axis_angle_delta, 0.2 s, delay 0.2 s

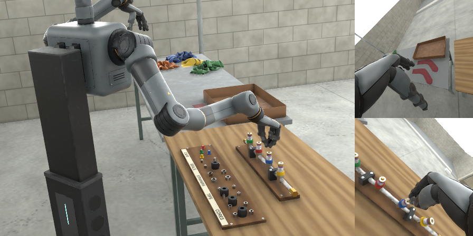R 430 -537 135, 0 -1 -100, 83 -55 0, 0, tips 16 41 123, 24 52 125, 6 50 124, -13 41 61. L 560 230 531, 0 0 -100, -100 0 0, 96, tips 17 13 122, 29 -106 123, 6 -107 125, -18 -107 121. Base. Camera -1036 -1279 841, 73 59 -34, 61 -79 -7

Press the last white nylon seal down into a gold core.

right position: -1.2 -1.2 0.7; rotation: -0.12 0.36 -0.93 1.6; thumb: 0.1 0.3 -0.1; index: 0.0 -0.1 -0.1; middle: 0.0 -0.1 0.0; ring: 0.0 0.0 -0.1
left position: 0.0 0.0 0.0
base: 0.0 0.0 0.0
